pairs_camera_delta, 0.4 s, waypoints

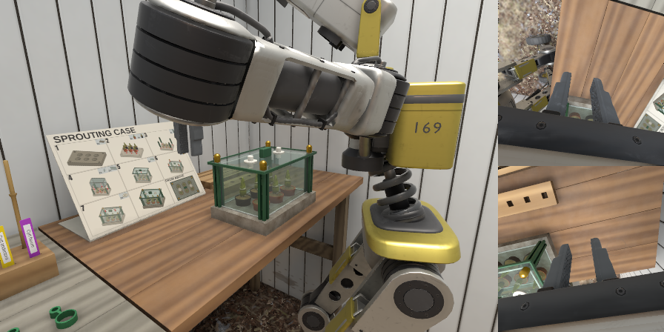R 100 -195 1132, 2 97 25, 61 -21 76, 27. L -110 -33 514, 2 97 25, -79 -14 60, 27. Base. Camera 1156, -2 -97 -25

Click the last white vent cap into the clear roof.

done
